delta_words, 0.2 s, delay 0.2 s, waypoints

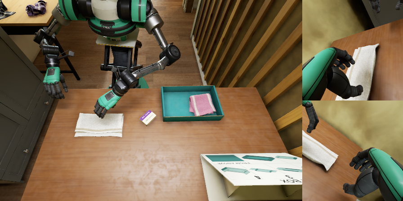R -459 649 469, 12 93 -34, 9 -35 -93, 45, tips 15 17 124, 21 77 125, 4 77 125, -13 77 121, -27 79 110. L -232 679 392, -21 98 -6, 80 20 56, 57, tips 15 -11 124, 21 -82 125, 4 -83 125, -13 -83 121, -27 -86 110. Base. Camera 774, 0 84 55, 100 0 0

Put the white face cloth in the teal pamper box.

R left 15 up 11 away 7 tipaway 2 open 2t500499500i500500500m500501500r500501500l499501500 L left 24 down 9 near 10 tipaway 2 cw 15 tipright 4 open 4t500502500i500497500m500498500r500497500l500499500 B501500500
